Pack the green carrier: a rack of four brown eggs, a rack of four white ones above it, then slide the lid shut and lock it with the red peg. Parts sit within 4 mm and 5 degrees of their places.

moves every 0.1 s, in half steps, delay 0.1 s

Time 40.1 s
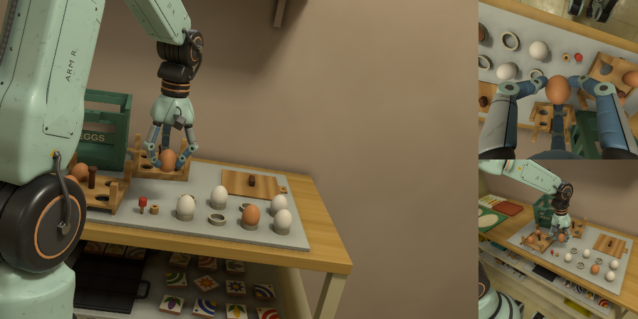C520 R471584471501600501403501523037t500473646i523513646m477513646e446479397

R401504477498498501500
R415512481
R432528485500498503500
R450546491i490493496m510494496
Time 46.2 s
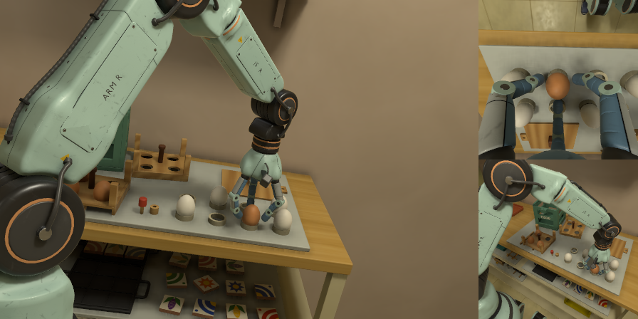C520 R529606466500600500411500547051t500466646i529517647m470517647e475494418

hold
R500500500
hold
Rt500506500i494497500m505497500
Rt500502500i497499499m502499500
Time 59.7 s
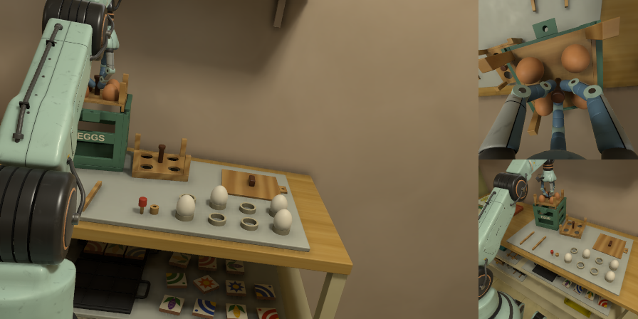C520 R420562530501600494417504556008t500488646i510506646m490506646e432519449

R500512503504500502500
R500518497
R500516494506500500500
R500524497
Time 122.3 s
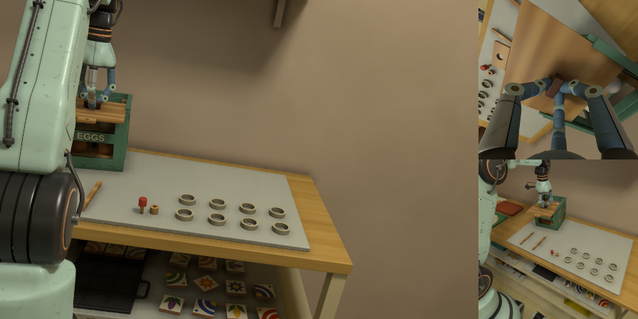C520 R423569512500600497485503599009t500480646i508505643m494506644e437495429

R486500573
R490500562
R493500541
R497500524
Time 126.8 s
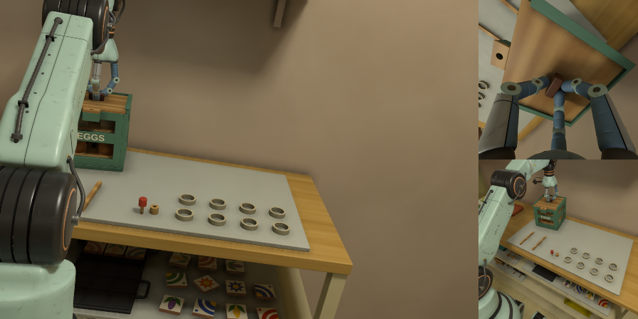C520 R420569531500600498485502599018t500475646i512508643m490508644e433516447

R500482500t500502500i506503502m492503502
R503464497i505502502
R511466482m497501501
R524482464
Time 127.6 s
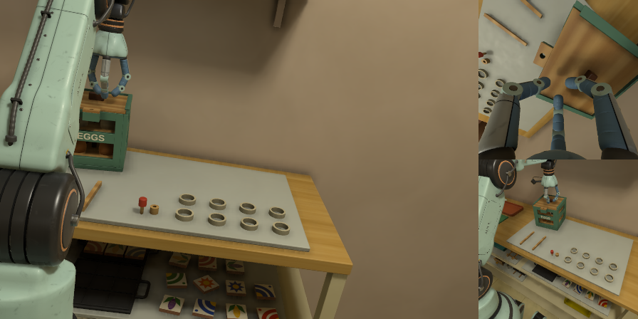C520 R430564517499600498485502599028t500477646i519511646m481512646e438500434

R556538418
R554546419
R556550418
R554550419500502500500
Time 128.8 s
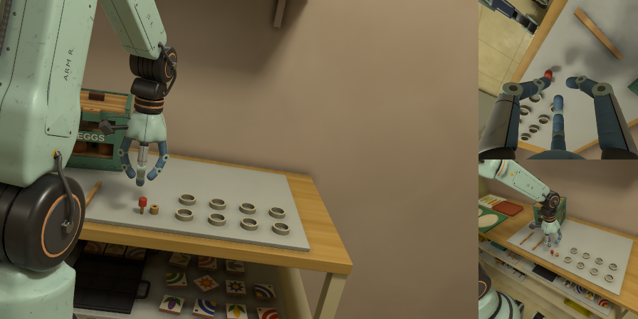C520 R466596463499600500486500599030t500477646i520512646m480512646e446479398

R510520484
hold
R500500500502500499500
hold
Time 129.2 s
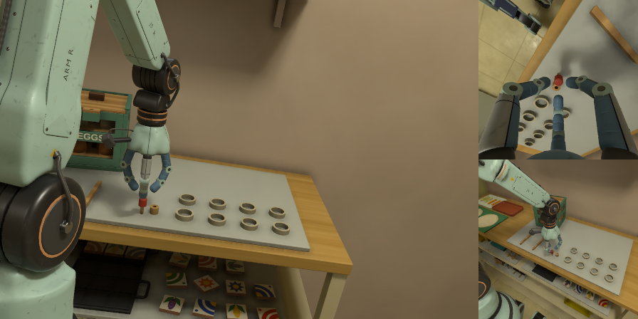C520 R468598461500600500486500599030t500477646i520512646m480512646e447479398

hold
R501516502
R501530502
R500530503
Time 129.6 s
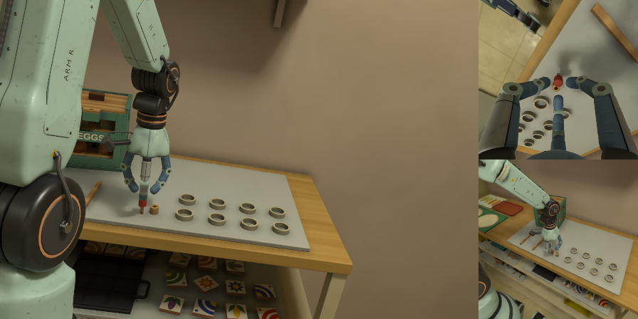C520 R468601461500600500486500599030t500477646i520512646m480512646e447479399

R500526500
R500516500
hold
hold
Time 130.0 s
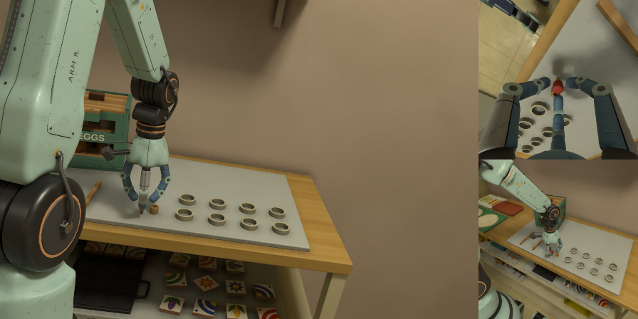C520 R468605462500600500486500599030t500477646i520512646m480512646e448481403

hold
Rt500504500i497498500m503498500
hold
Rt500504500m503498500
Rt500504500i497498500m503498500
Rt500504500i497498500m503498500
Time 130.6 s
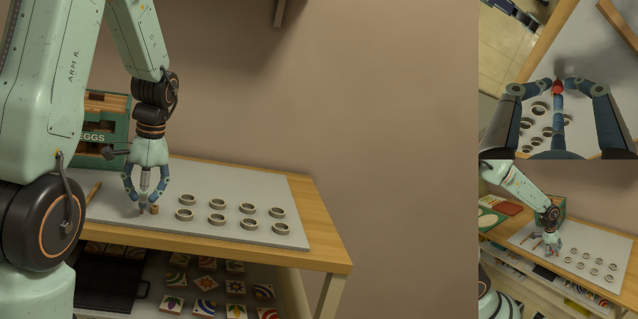C520 R468605462500600500486500599022t500481646i517510646m483510646e448481403

Rt500504500m503498500
Rt500504500i497498500m504498500
Rt500504500i497498500m504498500
Rt500499500i499499500m504498500
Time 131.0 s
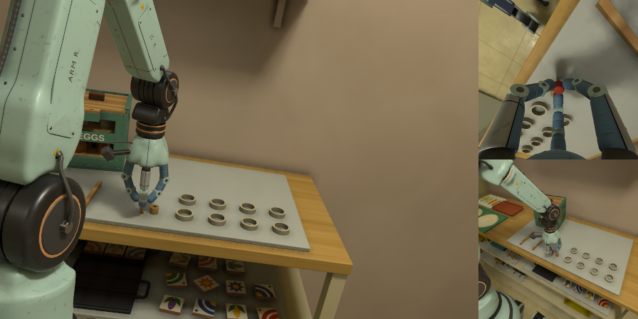C520 R468605462500600500486500599015t500486647i514508646m486508646e448481403

Rt500503498i496498498m504498498
Rt500509496i489494494m510494494
Rt500514493i484491490m515491490
R500488500t500512494
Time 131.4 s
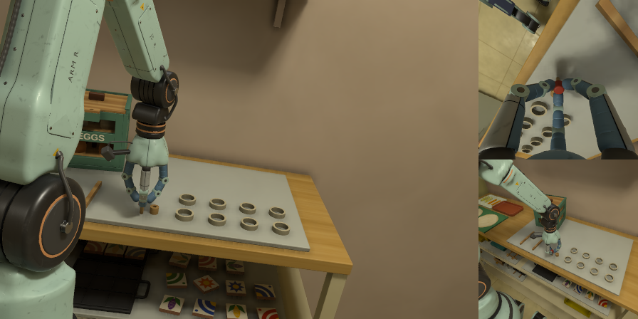C520 R468605462500600500486500599013t500487646i514508646m488507646e448481403

R500466500
R495448504
R486440512t500512494i484491491
R472440529m515491491
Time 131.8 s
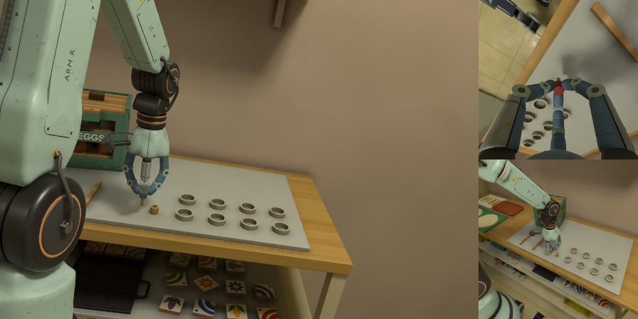C520 R467599462500600501486499599011t500487646i513507646m488507646e447479399

R457444545i484491490
R445446558498502501500t500513493m516491490
R440450562i483490490m516490490
R438452563
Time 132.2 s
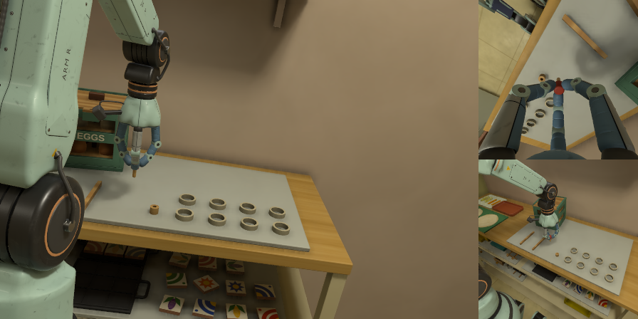C520 R459586471500600500487500599011t500488646i513507646m488507646e445479397

R440454562500500500500
R440452562
R440454562
R440454562
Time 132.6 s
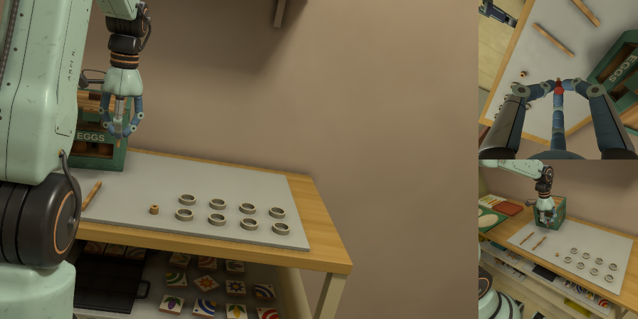C520 R445575485501600500487501599011t500488646i513507646m488507646e444481404

R438454563
R440454562501502502500
R443458559
R452470552
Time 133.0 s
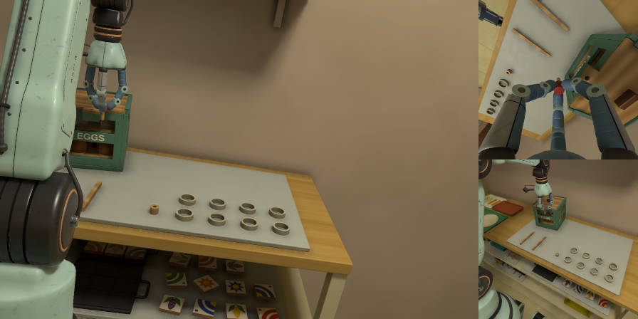C520 R430564500500600500488500599011t500488646i513507646m488507646e440487417

R468490533
R483500517
R494502505
hold
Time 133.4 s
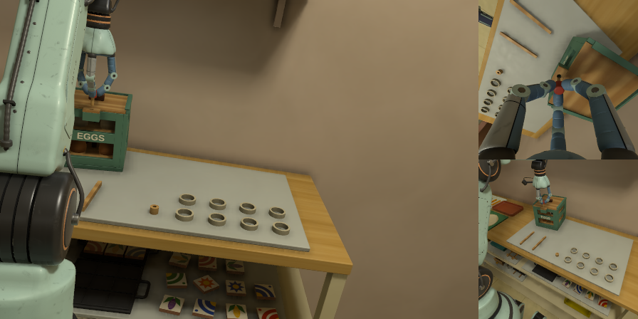C520 R424561506500600500488500599011t500488646i513507646m488507646e438490421

hold
R501500502
hold
R500500500
hold
R500504497502500499500
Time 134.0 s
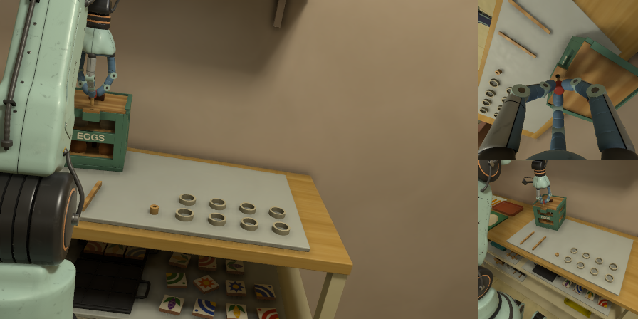C520 R424562507500600500488500599011t500488646i513507646m488507646e438490421

R500508497503502500500
R502508499503502500500
R502508499
R500508500
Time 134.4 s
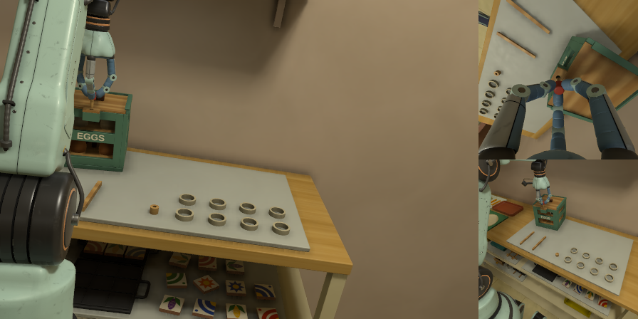C520 R424563506500600501489499599011t500488646i513507646m488507646e438489420

R500508500
R500508500
R500508500
R500510500
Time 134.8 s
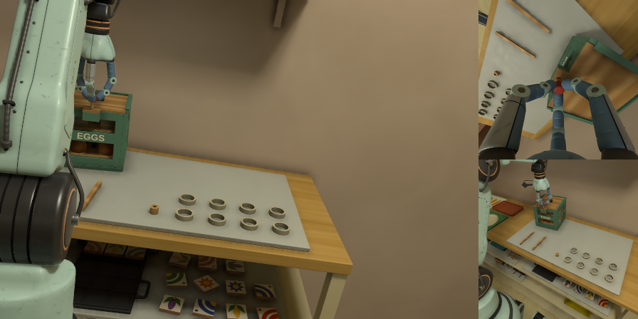C520 R424565506500600502489498599011t500488646i513507646m488507646e438489420

R500510500
R500512500
R500512500
R500512500
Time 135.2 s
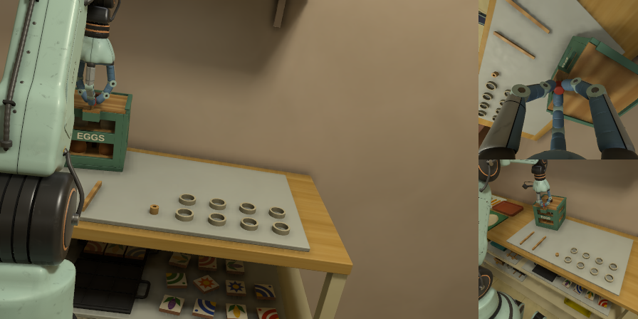C520 R424567506500600502489498599011t500488646i513507646m488507646e438490421

R500514500
R500514500
R500512500
R500508500
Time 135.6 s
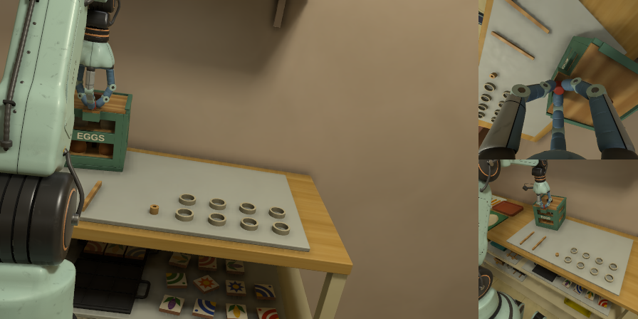C520 R424569506500600502489498599011t500488646i513507646m488507646e438490421

R500506500
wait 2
R500500500
hold
Ri484489490m517491490
hold
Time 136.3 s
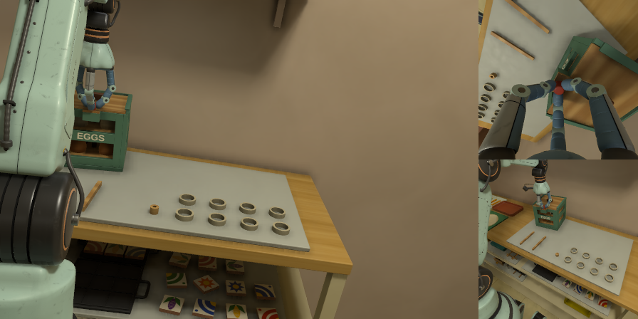C520 R424569506500600502489498599011t500488646i513507646m488507646e438490421

Rt500509495i488492493m512494493
Rt500503498i496498498m503498498
Rt500499500i501501500m499500500
Rt500497500i503502500m497501500
Rt500494500i504503500m496502500
Rt500486500i511506500m489506500
Rt500489501i508505501m491506501
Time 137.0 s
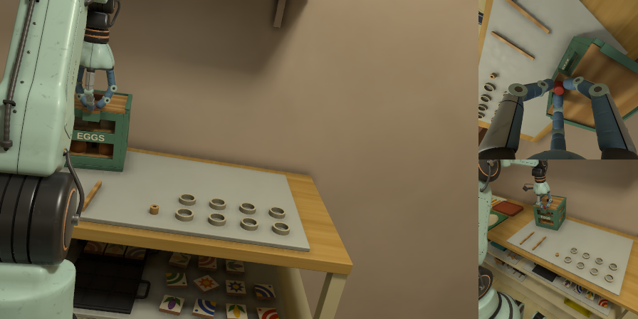C520 R424570506500600501489499599024t500480646i518511646m483509646e438490421

Ri505503501m493504501
hold
hold
R500496500
R500484500
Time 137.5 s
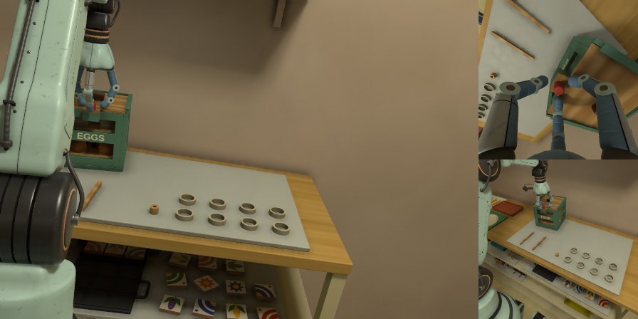C520 R424570506500600502489499599037t500473647i523514647m477513647e438490421

R498470494
R493456474
R488448449
R483456428
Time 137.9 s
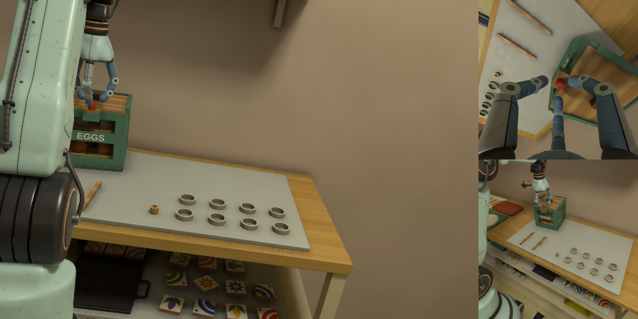C520 R423562502500600502489498599038t500473647i523514647m477513647e438486414

R479466418
R482478433
R488486455
R496496480
